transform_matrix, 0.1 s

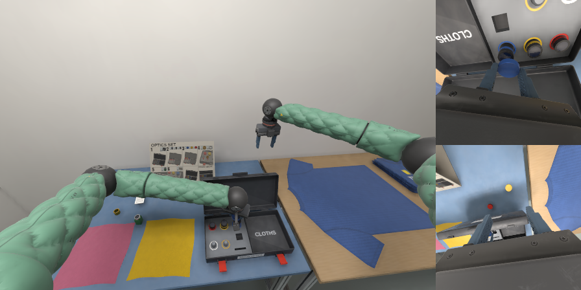R 881 -233 353, 0 0 -100, 12 -99 0, 69. L 623 -77 115, 28 -7 -96, 28 96 1, 41. Base. Camera 157 -1 836, 83 2 -56, 2 -100 0
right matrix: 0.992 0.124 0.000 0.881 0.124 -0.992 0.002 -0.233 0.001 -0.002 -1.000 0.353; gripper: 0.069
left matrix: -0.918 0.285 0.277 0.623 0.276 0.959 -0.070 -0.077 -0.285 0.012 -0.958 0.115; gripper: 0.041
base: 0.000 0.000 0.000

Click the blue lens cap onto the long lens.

right matrix: 0.992 0.124 0.001 0.881 0.124 -0.992 0.002 -0.233 0.001 -0.001 -1.000 0.353
left matrix: -0.925 0.259 0.278 0.625 0.251 0.966 -0.064 -0.086 -0.285 0.010 -0.958 0.113; gripper: 0.028
